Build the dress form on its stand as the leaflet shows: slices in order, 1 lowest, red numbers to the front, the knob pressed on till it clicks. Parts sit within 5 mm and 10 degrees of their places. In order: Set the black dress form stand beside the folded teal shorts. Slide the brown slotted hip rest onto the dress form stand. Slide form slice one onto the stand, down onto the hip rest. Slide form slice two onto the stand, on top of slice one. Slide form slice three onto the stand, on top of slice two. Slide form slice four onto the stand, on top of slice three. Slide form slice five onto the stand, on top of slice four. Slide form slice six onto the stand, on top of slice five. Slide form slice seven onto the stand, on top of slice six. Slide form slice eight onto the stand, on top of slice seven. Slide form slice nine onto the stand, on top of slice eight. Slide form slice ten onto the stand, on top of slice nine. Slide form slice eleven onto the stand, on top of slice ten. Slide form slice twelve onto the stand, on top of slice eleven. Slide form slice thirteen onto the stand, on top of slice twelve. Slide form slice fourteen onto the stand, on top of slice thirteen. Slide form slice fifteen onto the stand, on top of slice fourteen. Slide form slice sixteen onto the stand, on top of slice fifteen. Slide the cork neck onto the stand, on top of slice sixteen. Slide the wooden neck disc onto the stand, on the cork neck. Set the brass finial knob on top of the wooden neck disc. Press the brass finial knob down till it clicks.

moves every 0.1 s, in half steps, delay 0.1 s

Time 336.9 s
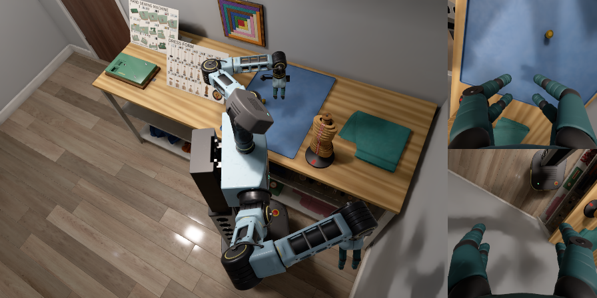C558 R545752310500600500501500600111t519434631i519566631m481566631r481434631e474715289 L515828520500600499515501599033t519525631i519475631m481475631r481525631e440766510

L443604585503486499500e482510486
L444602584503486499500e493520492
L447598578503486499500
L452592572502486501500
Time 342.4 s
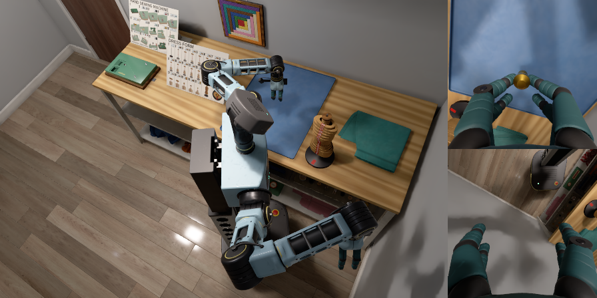C558 R545752310500600500501500600111t519434631i519566631m481566631r481434631e474715289 L514833521500600501519499598012t518514631i519485633m481475631r481525631e439767509

L559404407498522499500e556502535
L560404405500522500500e573506542
L560404405499522502500
L559404407499522502500
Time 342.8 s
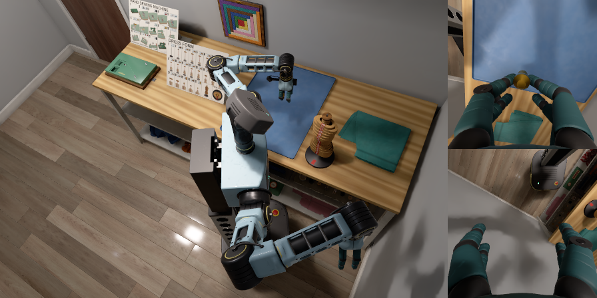C558 R545752310500600500501500600111t519434631i519566631m481566631r481434631e474715289 L524817506500600501530499595012t518514631i519485633m481475631r481525631e447767514

L559404407498522499500
L557404406498522499500
L557404406498522499500
L558404404497522501500
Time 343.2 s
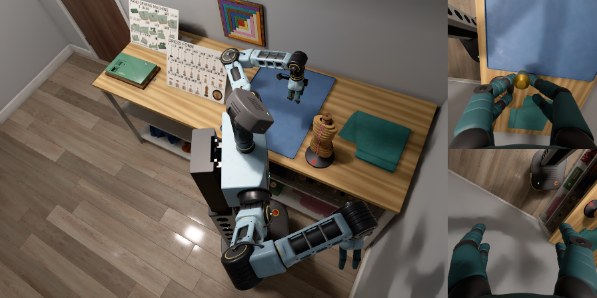C558 R545752310500600500501500600111t519434631i519566631m481566631r481434631e474714289 L534802491500600501541499591012t518514631i519485633m481475631r481525631e464765521

L558402404497522501500
L558402404498522499500
L558402404498522499500
L558406404498522499500
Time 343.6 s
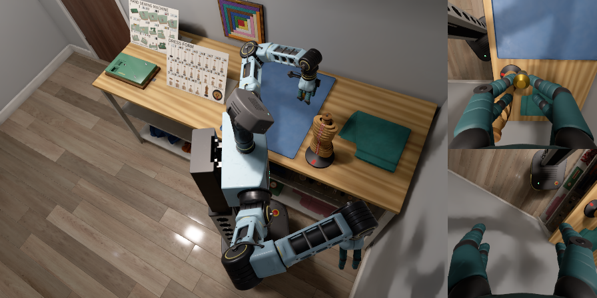C558 R545753310500600500501500600111t519434631i519566631m481566631r481434631e474714289 L544787477500600501552499586012t518513631i519485633m481475631r481525631e487760524

L560414400500522500500
L560428396500522500500e625444440
L561454394498520499500e602438435
L559480398498520499500e582440436
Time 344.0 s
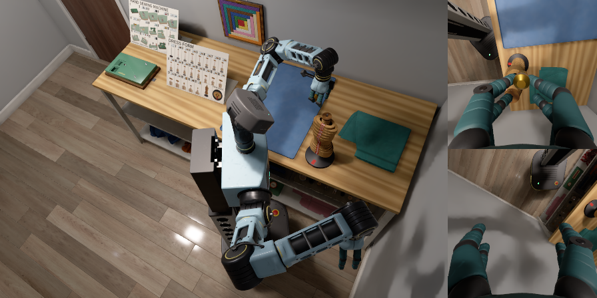C558 R545753310500600500501500600111t519434631i519566631m481566631r481434631e474714289 L554774461499600501562500579012t518513631i519485633m481475631r481525631e510753517

L550496415498516499500
L537504436499512497500
L522504462
hold
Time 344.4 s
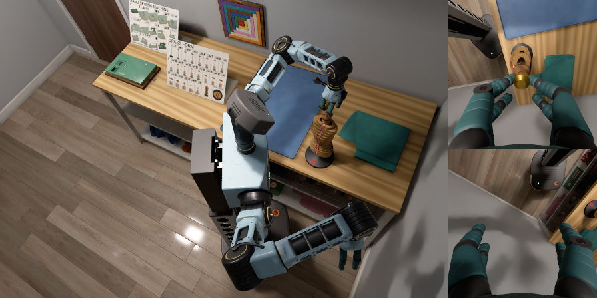C558 R545753310500600500501500600111t519434631i519566631m481566631r481434631e473715289 L562773448499600501568500573012t518513631i519485633m481475631r481525631e521746508

hold
hold
hold
hold
hold
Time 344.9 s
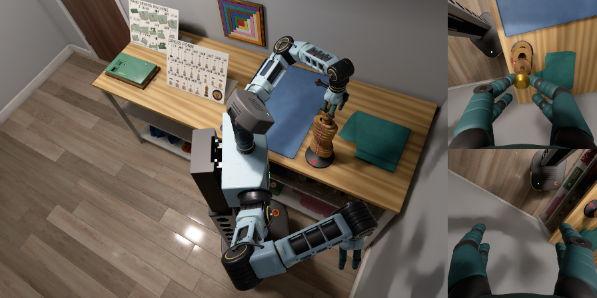C558 R545753310500600500501500600111t519434631i519566631m481566631r481434631e473715289 L563773447500600500569500573012t518513631i519485633m481475631r481525631e523745507

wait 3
L496514503497500505500
L498528504495500509500
L498534504495500509500
L498530504496500507500
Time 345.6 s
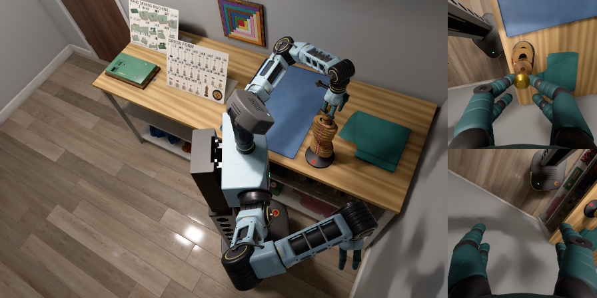C558 R545753310500600500501500600111t519434631i519566631m481566631r481434631e473715289 L563776447498600499568503573012t518513631i519485633m481475631r481525631e523746507

L499524502
L497520501
hold
hold
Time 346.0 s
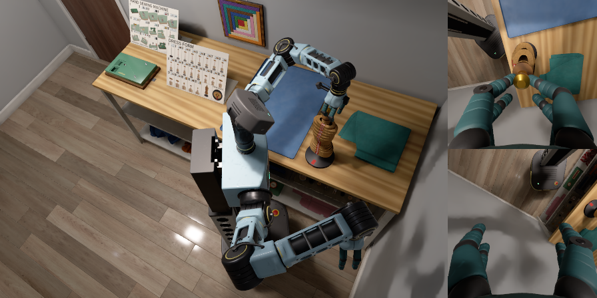C558 R545753310500600500501500600111t519434631i519566631m481566631r481434631e473715289 L563780447495600497568505573012t518513631i519485633m481475631r481525631e523748508

hold
L497500501
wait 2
L497506501
L497510501
L497510501
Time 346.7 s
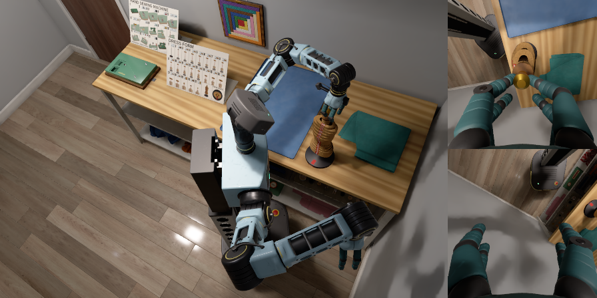C558 R545753310500600500501500600111t519434631i519566631m481566631r481434631e473715289 L563781447495600497568505573012t518513631i519485633m481475631r481525631e523749508

hold
hold
hold
hold
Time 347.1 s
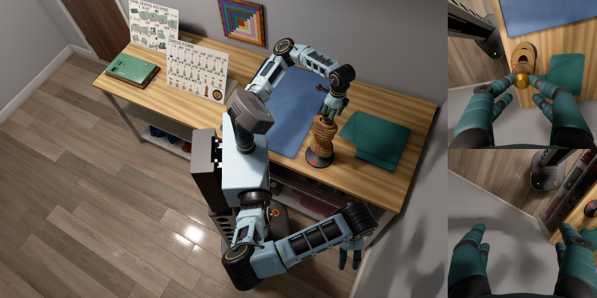C558 R545753310500600500501500600111t519434631i519566631m481566631r481434631e473715289 L563782447495600497568505573012t518513631i519485633m481475631r481525631e523749508

Lt501500500i500507498
Lt500499500i500499500
Lt500502500i500498500m500498500r500502500
Lt500503500i500496500m500495500r500505500
Lt500513499i500485498m500489500r500510500
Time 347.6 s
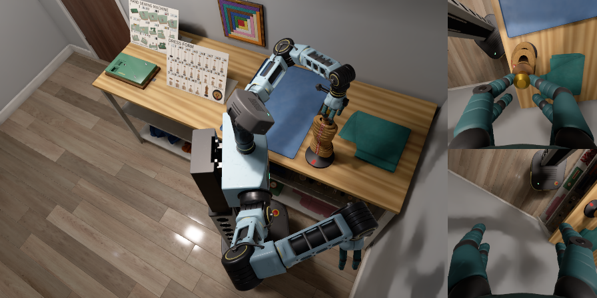C558 R545753310500600500501500600111t519434631i519566631m481566631r481434631e473715289 L563782447495600497568505573016t518515632i519483634m481475631r481525631e523749508

Lt500525499i500475497m500479500r500521500
Lt501524500i500476498m500480500r500520500
Li500485499m500489500r500511500
Lm500499499r500501499
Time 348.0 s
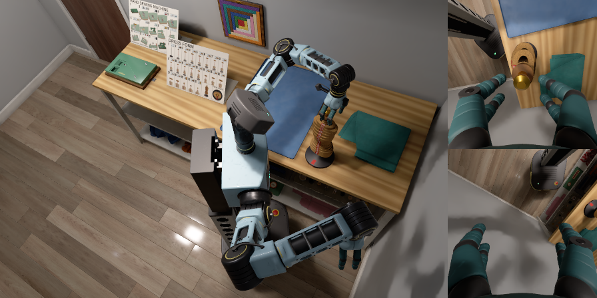C558 R545753310500600500501500600111t519434631i519566631m481566631r481434631e473715289 L563782447495600497568505573057t518537631i519463632m481458632r481542632e523749508

hold
hold
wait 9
L493502505501500498500
L482506513504500493500
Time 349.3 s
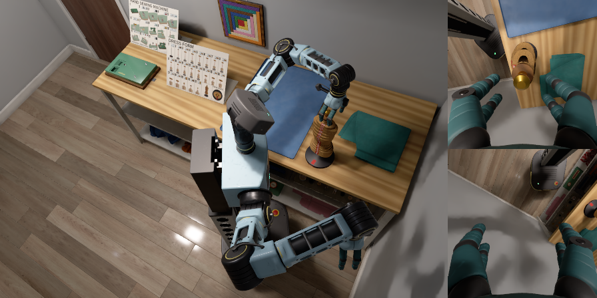C558 R545753310500600500501500600111t519434631i519566631m481566631r481434631e473715289 L563782447495600497568505573070t519543631i519457632m481457631r481543631e523749508

L475516519505500491500
L476528517505500491500
L482538513
L489546508
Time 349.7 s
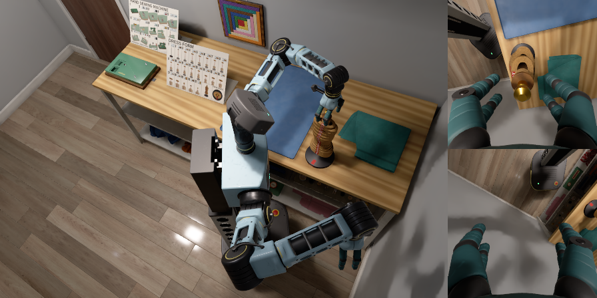C558 R545752310500600500501500600111t519434631i519566631m481566631r481434631e473715289 L560785450500600500568501573070t519543631i519457632m481457631r481543631e519750511

L496550503
L497552501
L497550501
L497544501
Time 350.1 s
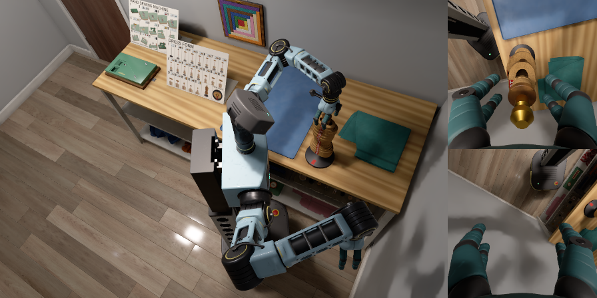C558 R545753310500600500501500600111t519434631i519566631m481566631r481434631e474715289 L559793450500600500568500573070t519543631i519457632m481457631r481543631e518753513

L497538501
L497530501
L497526501
L497522501
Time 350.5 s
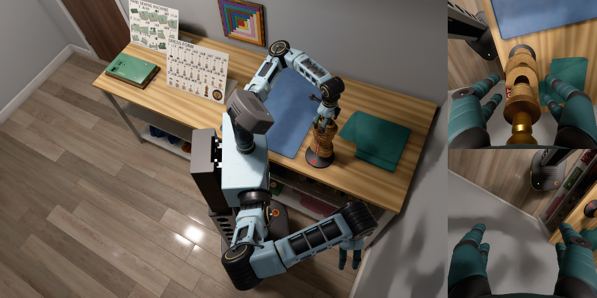C558 R545752310500600500501500600111t519434631i519566631m481566631r481434631e474715289 L559799450500600500568500573070t519543631i519457632m481457631r481543631e517756513

L497526501
L497534501
L499536502
hold
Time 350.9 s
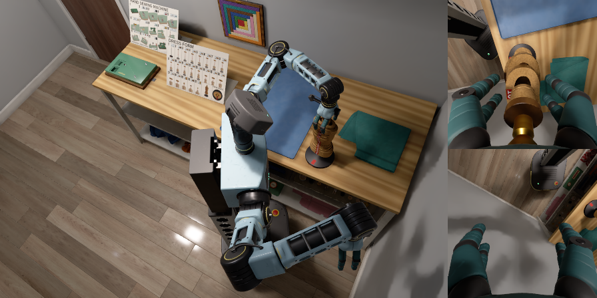C558 R545753310500600500501500600111t519434631i519566631m481566631r481434631e474715289 L559800450501600500568500573070t519543631i519457632m481457631r481543631e517756513

L498526504
L498512504e502496496
L498498504
L499486502
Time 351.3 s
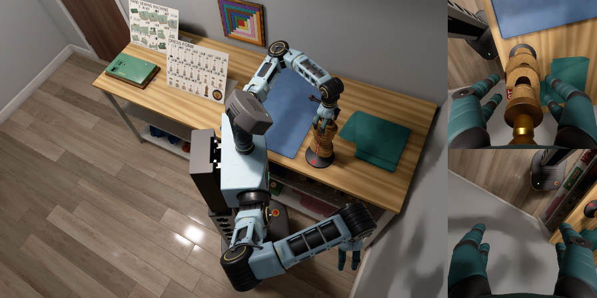C558 R545753310500600500501500600111t519434631i519566631m481566631r481434631e474715289 L559800450500600500568500573070t519543631i519457632m481457631r481543631e517756513

L499482502
L497484501
L496488500
hold
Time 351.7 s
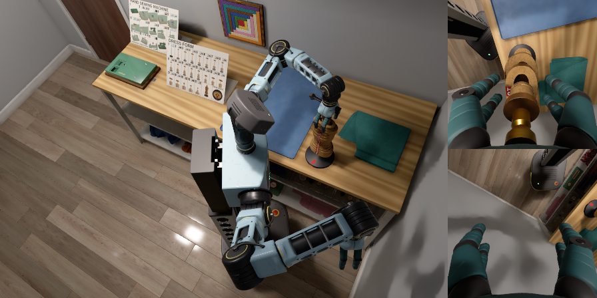C558 R545753310500600500501500600111t519434631i519566631m481566631r481434631e474715289 L559798450500600500568500573070t519543631i519457632m481457631r481543631e517755513

hold
hold
L500480500t500495499i500505499m500507500r500494500
L500458500t500489499i500511499m500513500r500488500
L498436499t500488500i500511500r500488500
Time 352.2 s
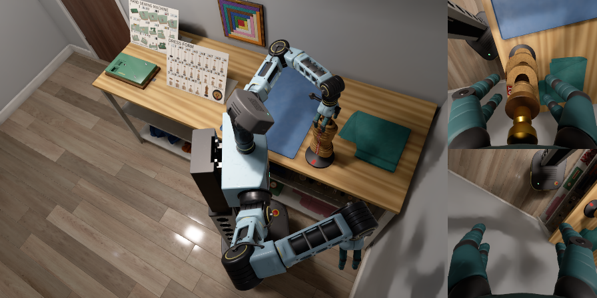C558 R545752310500600500501500600111t519434631i519566631m481566631r481434631e474715289 L559797450500600500569500573068t519542631i519458631m481458631r481542631e517755513

L498426499t500488500i500512500m500512500r500488500
L503426495t500490500i500512500m500506500r500489500
L509436491t500497499i500506499m500506499r500494499
L515454483t500496500i500504500m500504500r500496500
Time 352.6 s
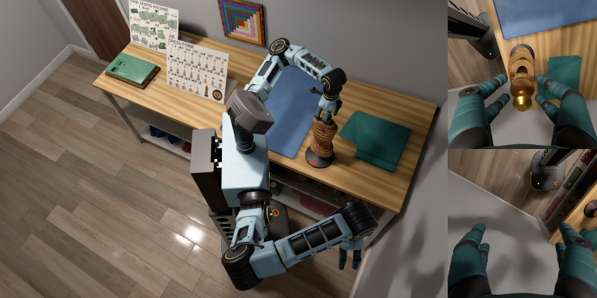C558 R545752310500600500501500600111t519434631i519566631m481566631r481434631e474715289 L559786450500600500568500573040t519527631i519471631m481472631r481528631e519751512

L519474480t500498500i500503500r500497500
L515488483t500496500i500506499m500506499r500494499
Lt500499500i500502500m500502500r500498500
Lt500496500i500506499m500507499r500494499
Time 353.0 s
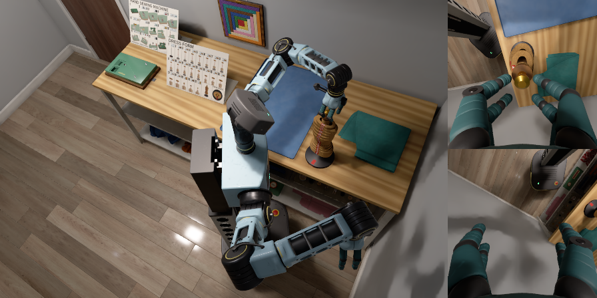C558 R545753310500600500501500600111t519434631i519566631m481566631r481434631e474715289 L562781447500600500569500573031t519524631i519476631m481476631r481523631e522749508

Lt500501501i500499501m500499501r500502501
hold
hold
hold
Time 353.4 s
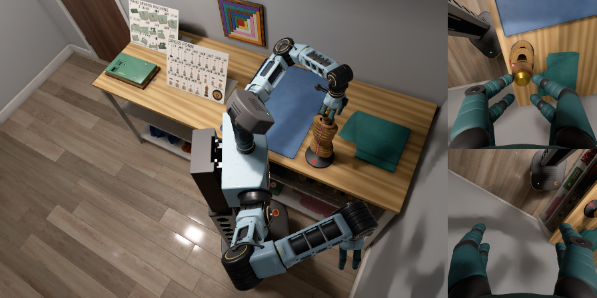C558 R545752310500600500501500600111t519434631i519566631m481566631r481434631e473715289 L563780447500600500569500573028t519523631i519478631m481478631r481522631e523748508

Li500499500r500501500
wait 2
Lt500497500i500501501
L497498501
Lt500497500
Lt500497500i500502500
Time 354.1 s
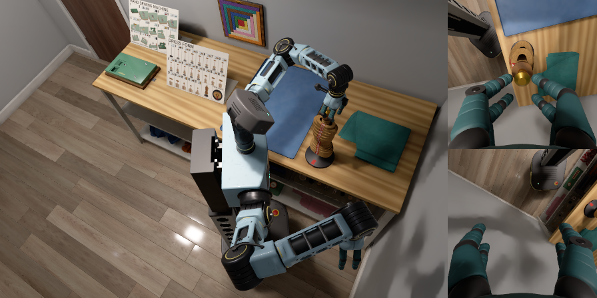C558 R545752310500600500501500600111t519434631i519566631m481566631r481434631e473715289 L563780447500600500568500573027t519521631i519477632m481477631r481524631e523748508

Lt500497500i500503500
Lt500496500
Li500503500
Li500503500
Lt500497499i500503499
Li500503499
Li500503499
Lt499497499
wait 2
L496494498
L498490499
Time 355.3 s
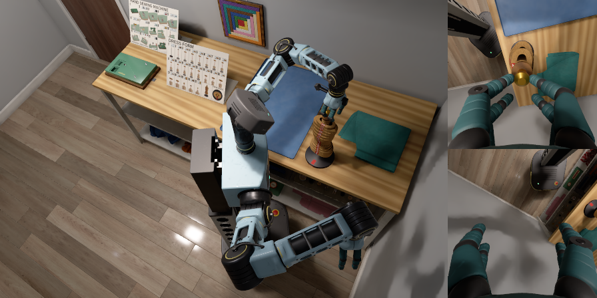C558 R545752310500600500501500600111t519434631i519566631m481566631r481434631e473715289 L563780447500600500569500573021t518517631i519480632m481477631r481524631e523748508

L498484499
L496482498
hold
Lt501500500
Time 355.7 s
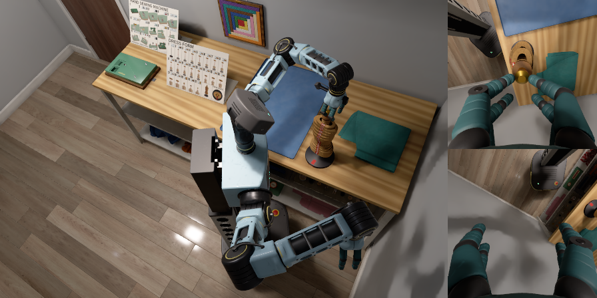C558 R545752310500600500501500600111t519434631i519566631m481566631r481434631e473715289 L563778447500600500568500573018t518516631i519481632m481477631r481524631e523748508

hold
Lt501502500
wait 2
L497478501t500513500i500487500m500492500r500507500
L496458503t500516500i500484500m500490500r500509500e499476493
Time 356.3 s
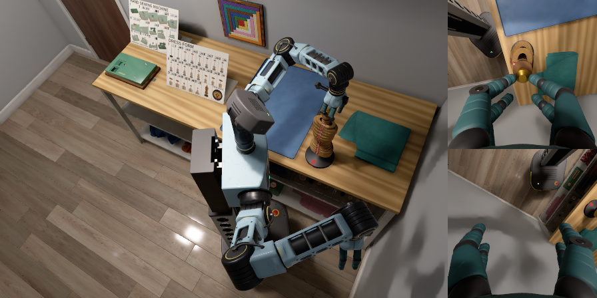C558 R545753310500600500501500600111t519434631i519566631m481566631r481434631e473715289 L563778447500600500568500573019t519518631i519483631m481477631r481524631e523747507

L483438512e486462497
L466430523e467454508
L442442540e446468526
L421460554e433490540
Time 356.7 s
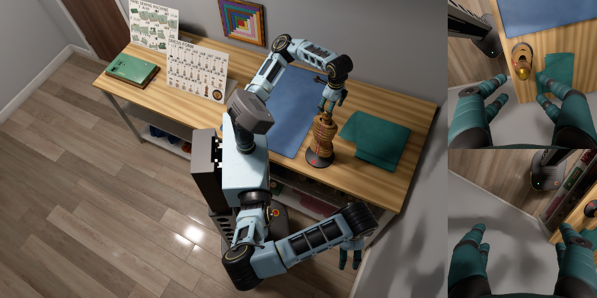C558 R545753310500600500501500600111t519434631i519566631m481566631r481434631e473715289 L560768449500600500568500573049t519533631i519468632m481468631r481532631e521743507

L409476564r500501500
L405484568
L407488567e415520544
L413490561e407510538
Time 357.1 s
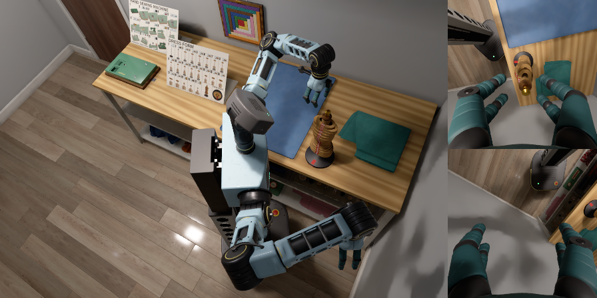C558 R545752310500600500501500600111t519434631i519566631m481566631r481434631e474715289 L546764458501600500568500573050t519533631i519467631m481467631r481533631e510743514

L426492548e414502528
L444494534e433500517
L465496520e457498510
hold
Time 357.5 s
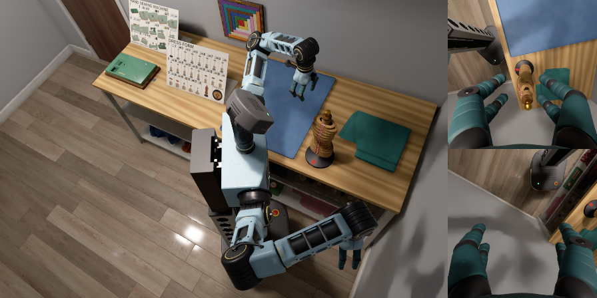C558 R545752310500600500501500600111t519434631i519566631m481566631r481434631e474715289 L535763466501600500568500573050t519533631i519467631m481467631r481533631e496744520

hold
hold
hold
hold
hold
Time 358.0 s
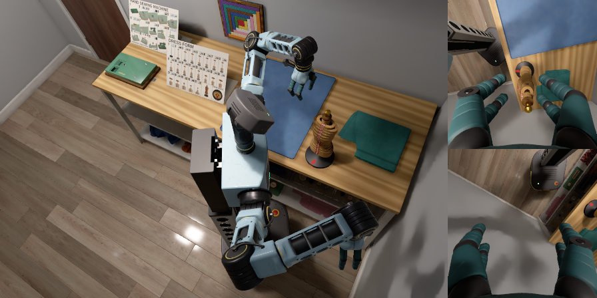C558 R545753310500600500501500600111t519434631i519566631m481566631r481434631e474715289 L534763467500600500569500573050t519533631i519467631m481467631r481533631e493744520

hold
hold
hold
hold
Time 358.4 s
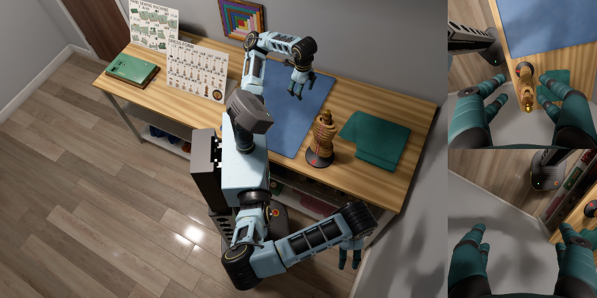C558 R545753310500600500501500600111t519434631i519566631m481566631r481434631e474715289 L534763467500600500569500573050t519533631i519467631m481467631r481533631e493744520

hold
hold
hold
hold
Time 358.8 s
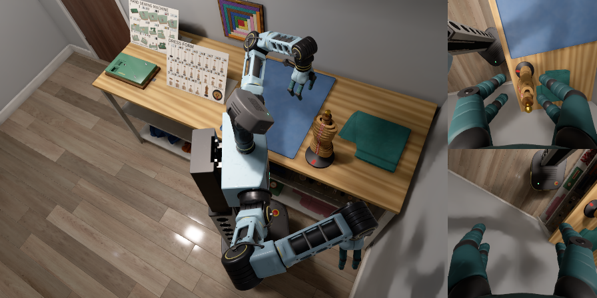C558 R545752310500600500501500600111t519434631i519566631m481566631r481434631e474715289 L534763467500600500569500573050t519533631i519467631m481467631r481533631e493744520

done
